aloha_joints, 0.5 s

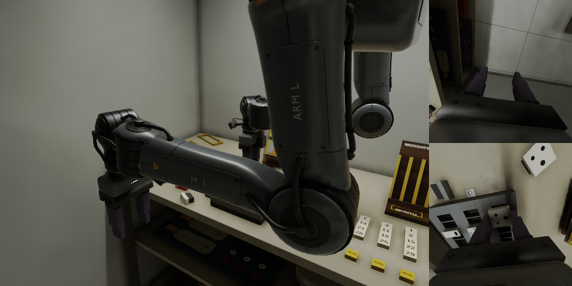R joints -15 7 -13 108 56 -95 138, 313 -266 79, -2 0 -100, 0 -100 0, 44. L joints -17 -6 5 118 -21 -101 14, 329 230 132, 0 0 -100, 0 100 0, 55. Torso joints 595. Base. Camera -105 532 500, 55 -76 -35, -81 -58 -1
[-0.293, -0.098, 0.086, 2.052, -0.359, -1.762, 0.243, 0.58, -0.256, 0.131, -0.223, 1.881, 0.979, -1.662, 2.416, 0.46, 0.595, 0.000, 0.000, 0.000]

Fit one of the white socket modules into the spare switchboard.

[-0.292, -0.099, 0.089, 2.053, -0.359, -1.764, 0.240, 0.58, -0.248, 0.029, -0.151, 1.791, 0.959, -1.566, 2.334, 0.36, 0.595, 0.000, 0.000, 0.000]
